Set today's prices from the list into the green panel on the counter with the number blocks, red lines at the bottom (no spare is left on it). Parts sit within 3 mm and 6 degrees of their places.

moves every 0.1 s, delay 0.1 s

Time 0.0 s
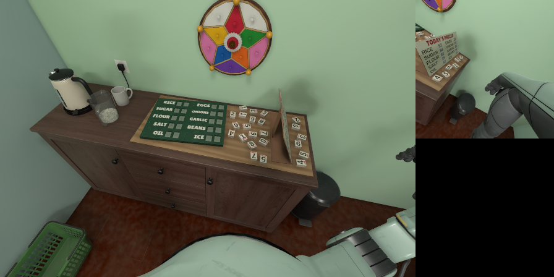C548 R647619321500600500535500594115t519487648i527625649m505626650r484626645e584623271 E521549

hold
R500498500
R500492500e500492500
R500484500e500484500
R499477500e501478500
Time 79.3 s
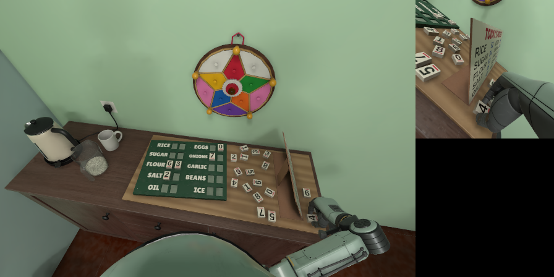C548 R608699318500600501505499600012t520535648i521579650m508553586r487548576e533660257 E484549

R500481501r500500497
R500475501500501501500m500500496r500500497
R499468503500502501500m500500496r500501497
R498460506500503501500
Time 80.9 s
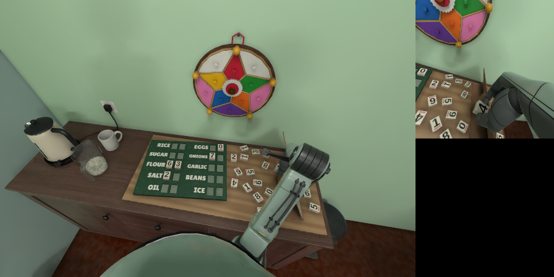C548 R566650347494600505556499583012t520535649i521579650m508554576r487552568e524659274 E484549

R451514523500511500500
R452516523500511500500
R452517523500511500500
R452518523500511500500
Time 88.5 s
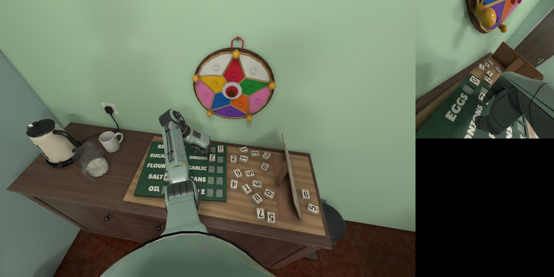C548 R490692398501600500600499494021t519528649i520584650m508553589r487549579e479640312 E484549

Re500482499
Re500481499
Re500480500
Re500480500
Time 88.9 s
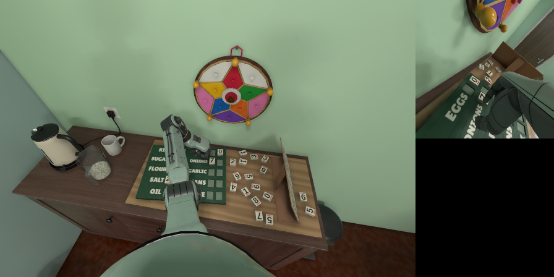C548 R490700398501600500600499494021t519528649i520584650m508553589r487549579e479640312 E484549

Re500480501
Re500479501
Re499478502
Re499477503
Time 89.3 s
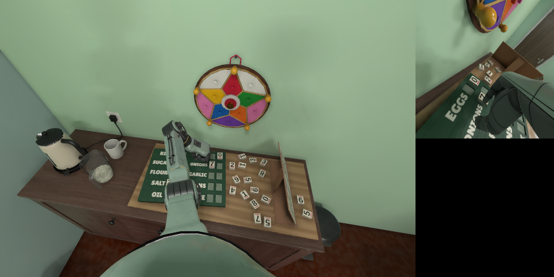C548 R491709397501600500600499494021t519528649i520584650m508553589r487549579e479639312 E484549

Re499476504
Re499475505
Re499475505
R500499500e499480505
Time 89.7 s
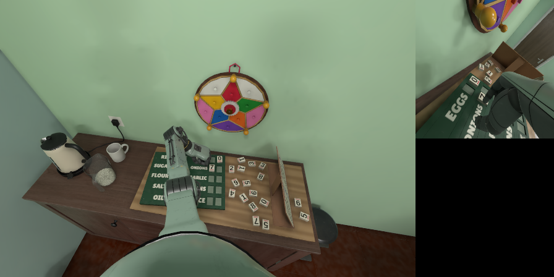C548 R490717397501600500600499494021t519528649i520584650m508553589r487549579e479637315 E484549

Re499485504
Re499490502
hold
hold
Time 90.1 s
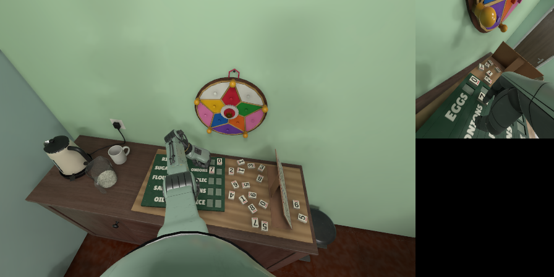C548 R490722397501600500600499494021t519528649i520584650m508553589r487549579e478635317 E484549

hold
R500499500
hold
hold
R505499495502503500500
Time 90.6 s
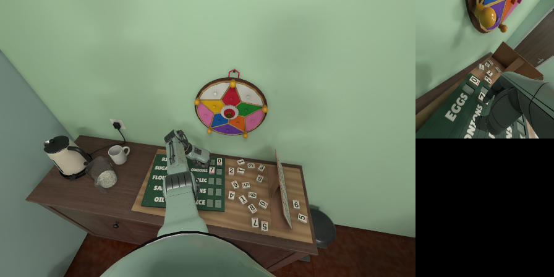C548 R490722397500600500600500494021t519528649i520584650m508553589r487549579e478635317 E484549

R513498490504507500500
R523498483506513499500
R531498478507518498500
R539498474508523497500
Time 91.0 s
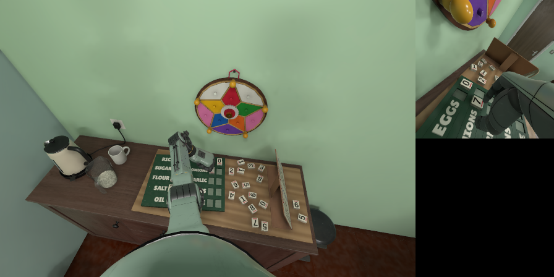C548 R498721393502600507598500480021t519528649i520584650m508553589r487549579e482641310 E484549

R544498474508527497500
R546500475506528497500
R547502477505527496500
R545504480504525496500
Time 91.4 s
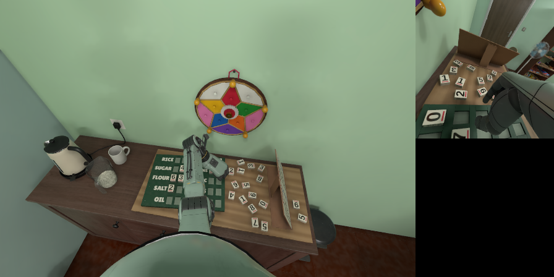C548 R517721382511598516582500443021t519528649i520584650m508553589r487549579e490648303 E484549

R540506482502523496500
R531508486501518497500
R522510490501513498500
R513509494501508499500
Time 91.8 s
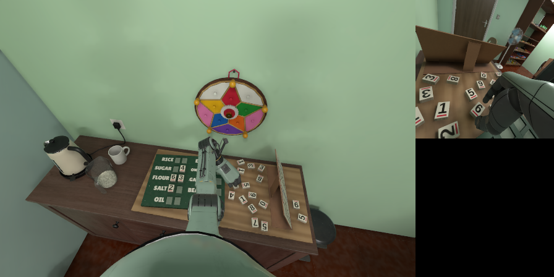C548 R534724375520597515561500421021t519528649i520584650m508553589r487549580e497647305 E484549

R506508497500504499500
R502505498
R501502500
hold
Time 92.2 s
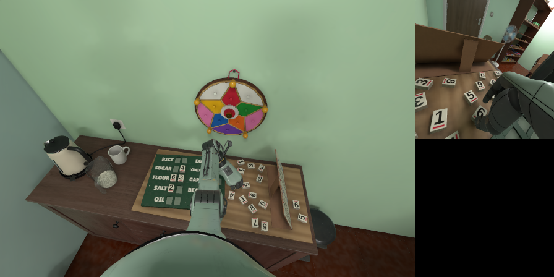C548 R537727373522597514556499417021t519528649i520584650m508553589r487549579e499645307 E484549

hold
hold
R498502499500501500500t500497500i500503500
R498505499t500494500i500506500
R499507500t500494500i500506500
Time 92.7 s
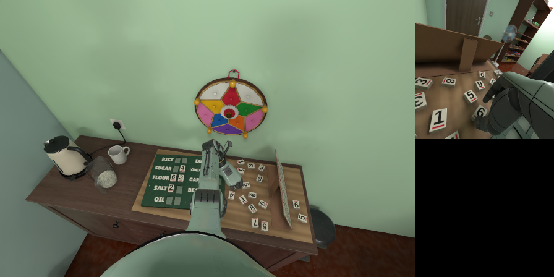C548 R536728373522597514556499417023t519527649i520585650m508553589r487549580e499645308 E484549

R499507500
R500508500
R500510500
R500509500
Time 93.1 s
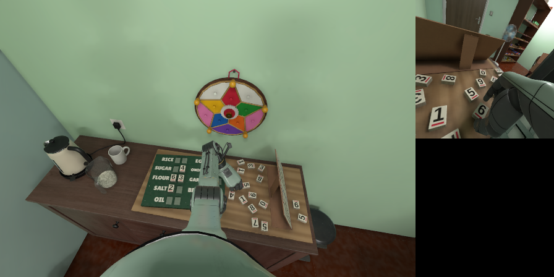C548 R536731373522597514556499417030t519522649i520590650m508553589r487549580e499643310 E484549

R500506500
hold
hold
hold
R500500499t501505500i500495500
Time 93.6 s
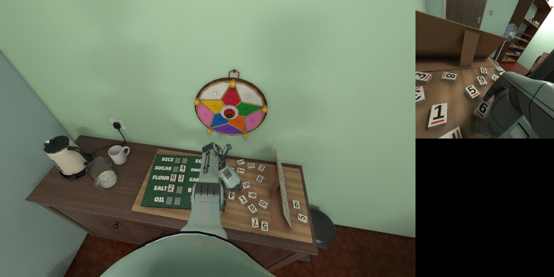C548 R536734373522597514556499417031t519522649i520590650m508553589r487549580e499641312 E484549

Rt500506500i500494500
Rt500506500i500494500
Rt500505500i500493500
Rt500502499i500495499
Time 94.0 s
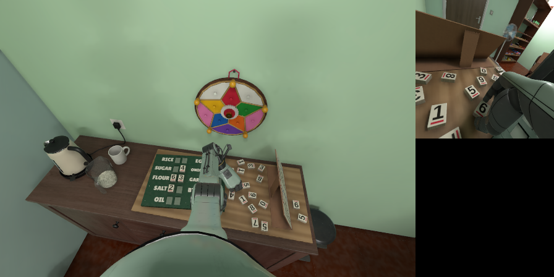C548 R536734373522597514556499417024t519527649i520586651m508553589r487549580e499642312 E484549

Rt501507499i501491498m500499498r500500498
Rt501512498i502487497m500500496r500500496
Rt502514497
R500496500t502515497i502487497m500500496r500500496
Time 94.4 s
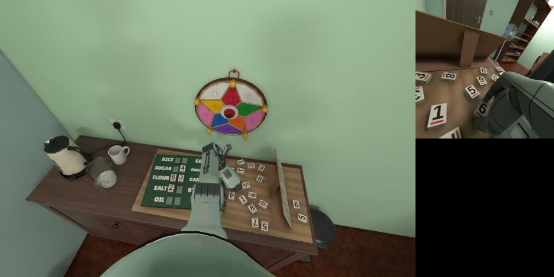C548 R536734373522597514556499417022t519527649i520583650m508552588r487549578e499642312 E484549

R500489500m500500496r500500497
R500483500t501514497m500500496r500500497
R499479500501498500500m500500496r500501497
R498479502501494500500
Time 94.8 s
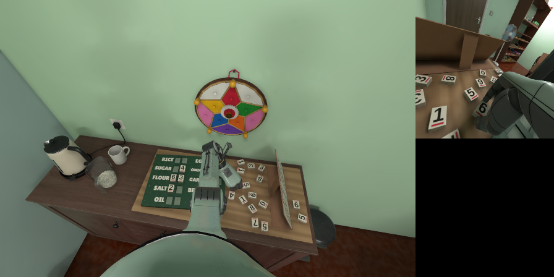C548 R536729373522597514556499417021t519528649i520583650m508553582r487549573e499644308 E484549

R497483503500489500500m500500496r500501497
R496487504499482500500
R494492505500475500500t502513497m500500497r500501497
R493496507500471499500m500501498
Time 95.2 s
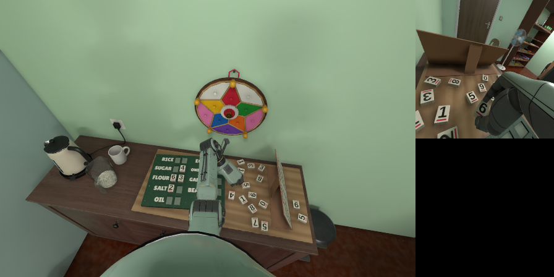C548 R535721375518597517569500428021t519528648i520583650m508553578r487550570e498651300 E484549

R493498507500468499500
R493499508501467500500r499501499
R493500508501467500500
R493501508501467500500
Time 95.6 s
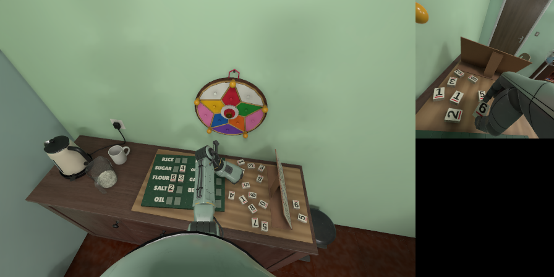C548 R531720378509597524594500467022t519528648i520583650m508554576r487551568e496659285 E484549

R493501508501467500500
R493500509501468500500
R493500509501468500500
R493500509501468500500
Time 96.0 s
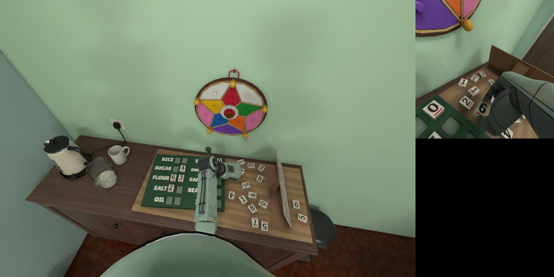C548 R528720382496597525599500516022t519528648i520583650m508554576r486552567e497664273 E484549

R493501509501469500500
R494500509501470501500
R494500508501472501500
R494500509501473501500
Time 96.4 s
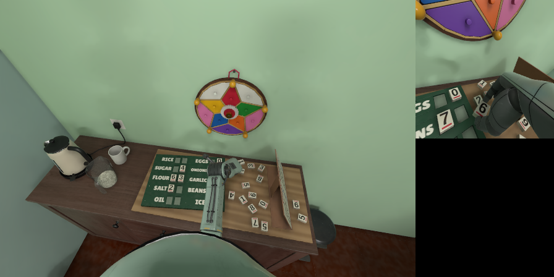C548 R524720385485597520581500559022t519528648i520583650m508554576r486552567e499665267 E484549

R494500509501474501500
R494500509501474501500
R494501508501474501500
R494501508500473501500
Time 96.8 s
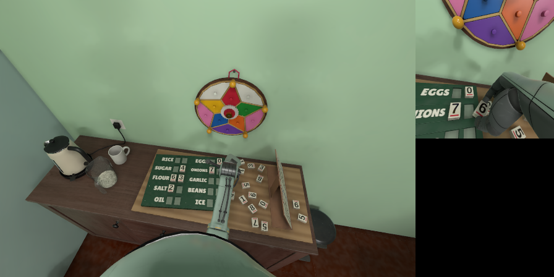C548 R521720389478597513550500586022t519528648i520583650m508554576r486552567e502664269 E484549

R494501509500473500500
R493503509500473501500
R493506509500474501500
R495507507500478501500
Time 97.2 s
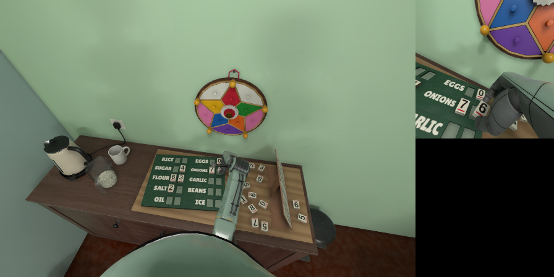C548 R518721392475597503512500599022t519528648i520583650m508554576r486552567e507661278 E484549

R496508505500484501500
R497509503500490500500
R498508501500495500500
R500505500
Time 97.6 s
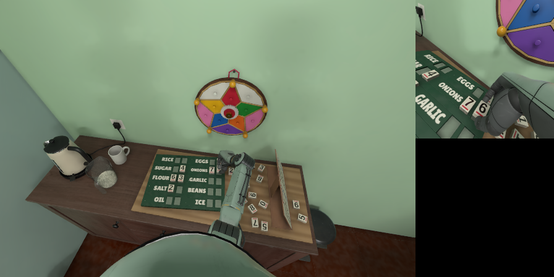C548 R516725394475597497486500599022t519528648i520583650m508554576r486552567e511657286 E484549

R500502500
hold
hold
R500503500501502500500
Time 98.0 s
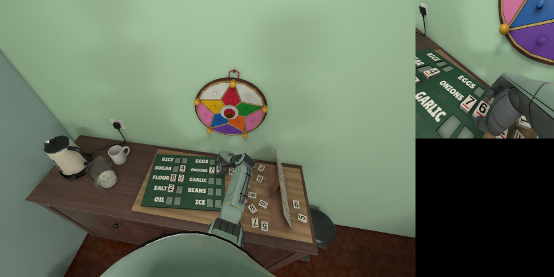C548 R516726394474597496485500599022t519528648i520583650m508554576r486552567e512657287 E484549

R500505500501503500500
R500506500
R500506500500501500500
R500506500
